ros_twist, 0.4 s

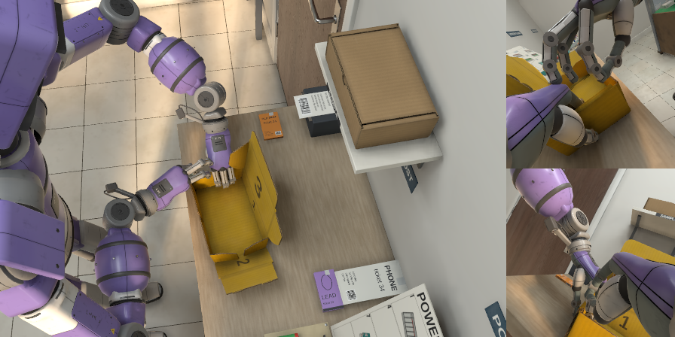R 325 93 83, 50 38 -78, 74 28 61, 21, tips 16 50 116, 20 57 122, 6 114 120, -13 86 122. L 395 118 22, 0 -12 -99, -5 99 -12, 9, tips 15 -44 124, 21 -68 125, 4 -69 125, -13 -66 122. Base. Camera 392 -522 1214, 7 47 -88, 98 -18 -2

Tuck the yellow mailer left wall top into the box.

right_twist: {linear: {x: -0.018, y: -0.007, z: 0.034}, angular: {x: 0.00, y: 0.00, z: 0.00}}
right_gripper: {position: 0.052}
right_thumb: {thumb_x: -0.009, thumb_y: -0.099, thumb_z: 0.042}
right_index: {index_x: 0.003, index_y: 0.061, index_z: 0.019}
right_middle: {middle_x: 0.000, middle_y: 0.013, middle_z: 0.004}
right_ring: {ring_x: 0.000, ring_y: -0.031, ring_z: 0.000}
left_twist: {linear: {x: 0.000, y: 0.000, z: 0.000}, angular: {x: 0.00, y: 0.00, z: 0.00}}
left_gripper: {position: 0.009}
left_thumb: {thumb_x: 0.000, thumb_y: 0.000, thumb_z: 0.000}
left_index: {index_x: 0.000, index_y: 0.000, index_z: 0.000}
left_middle: {middle_x: 0.000, middle_y: 0.000, middle_z: 0.000}
left_ring: {ring_x: 0.000, ring_y: 0.000, ring_z: 0.000}
cmd_vel: {linear: {x: 0.000, y: 0.000}, angular: {z: 0.000}}
